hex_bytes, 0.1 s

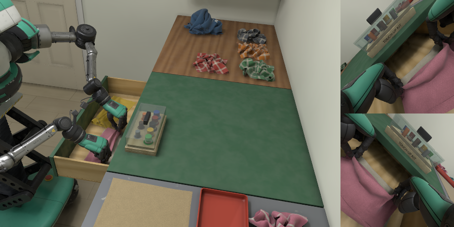R -232 888 857, 11 99 -2, 99 -11 4, 0, tips 18 45 121, 24 58 125, 5 53 124, -10 43 56, -22 42 51. L -186 888 1043, 12 99 -2, -92 12 37, 0, tips 16 -33 123, 22 -46 124, 6 -43 123, -10 -43 56, -22 -42 51. Base. Camera 1643, 3 60 80, 100 -5 0

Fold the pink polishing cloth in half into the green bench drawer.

8018158267CB801801FFF8008008008008008008008008008008008008008008008007F0825820801806FFF800800800800800800800800800800800800800800800800800800
